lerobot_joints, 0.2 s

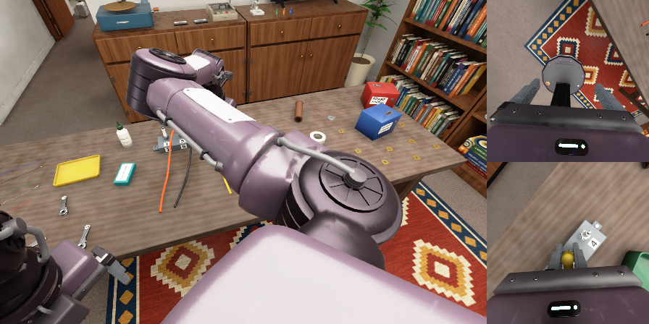R joints 96 13 115 64 43 21 93, 479 -671 62, -1 -43 -90, -100 1 0, 19. L joints 138 9 -107 121 -56 36 -154, 304 -21 211, 0 0 -100, 0 -100 0, 110. Torso joints 677. Camera 83 -63 592, 32 -61 -73, -88 -47 0
{"right_j1.pos": 96.4, "right_j2.pos": 12.6, "right_j3.pos": 114.8, "right_j4.pos": 64.3, "right_j5.pos": 42.5, "right_j6.pos": 20.5, "right_j7.pos": 93.4, "right_grip.pos": 17, "left_j1.pos": 137.8, "left_j2.pos": 8.8, "left_j3.pos": -107.1, "left_j4.pos": 121.3, "left_j5.pos": -56.1, "left_j6.pos": 35.5, "left_j7.pos": -153.9, "left_grip.pos": 100, "t1.pos": 676.9}

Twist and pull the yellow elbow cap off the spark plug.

{"right_j1.pos": 97.4, "right_j2.pos": 14.2, "right_j3.pos": 117.5, "right_j4.pos": 61.0, "right_j5.pos": 41.0, "right_j6.pos": 27.7, "right_j7.pos": 101.7, "right_grip.pos": 0, "left_j1.pos": 137.8, "left_j2.pos": 8.9, "left_j3.pos": -107.1, "left_j4.pos": 121.4, "left_j5.pos": -56.1, "left_j6.pos": 35.5, "left_j7.pos": -153.9, "left_grip.pos": 100, "t1.pos": 677.0}
